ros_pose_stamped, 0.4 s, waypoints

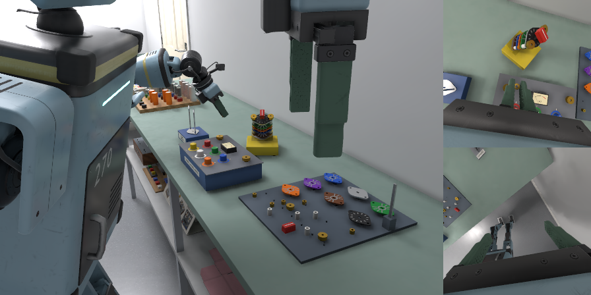R 397 -313 442, 0 0 -100, 0 -100 0, 110. L 294 618 170, 46 19 -87, 40 -92 1, 11. Base. Camera 325 -639 547, -3 93 -37, 100 2 -4
right_pose: {position: {x: 0.3972, y: -0.3125, z: 0.4418}, orientation: {x: -1.000, y: 0.000, z: 0.000, w: 0.000}}
right_gripper: {position: 0.1100}
left_pose: {position: {x: 0.2942, y: 0.6182, z: 0.1703}, orientation: {x: -0.945, y: -0.197, z: -0.255, w: 0.049}}
left_gripper: {position: 0.0110}
base: {forward: 0.0000, left: 0.0000, turn_left: 0.000}

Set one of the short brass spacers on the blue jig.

right_pose: {position: {x: 0.3975, y: -0.3124, z: 0.4413}, orientation: {x: -1.000, y: 0.000, z: 0.000, w: 0.000}}
left_pose: {position: {x: 0.1889, y: 0.7435, z: 0.1804}, orientation: {x: -0.946, y: -0.196, z: -0.254, w: 0.050}}
left_gripper: {position: 0.0081}
base: {forward: -0.0001, left: 0.0000, turn_left: 0.000}
